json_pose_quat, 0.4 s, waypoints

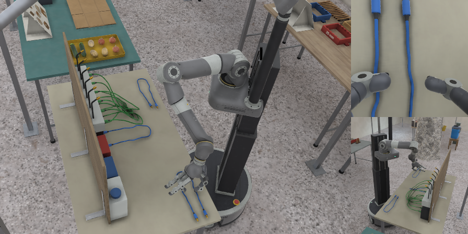R 176 510 852, 11 43 -89, 86 42 31, 48, tips 0 -39 159, 30 125 157, 0 32 160, -30 122 159. Base. Camera 232 1498 2454, 5 -68 -73, -98 -17 9
{"arm": {"position": [0.176, 0.510, 0.852], "rotation": [0.065, -0.493, -0.839, -0.221], "gripper": 0.048, "thumb": [0.000, -0.039, 0.159], "index": [0.030, 0.125, 0.157], "middle": [0.000, 0.032, 0.160], "ring": [-0.030, 0.122, 0.159]}, "base": [0.000, 0.000, 0.000]}

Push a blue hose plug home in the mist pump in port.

{"arm": {"position": [0.176, 0.510, 0.874], "rotation": [0.062, -0.493, -0.839, -0.223], "gripper": 0.044, "thumb": [0.000, -0.036, 0.158], "index": [0.030, 0.125, 0.156], "ring": [-0.030, 0.126, 0.156]}, "base": [0.000, 0.000, -0.001]}
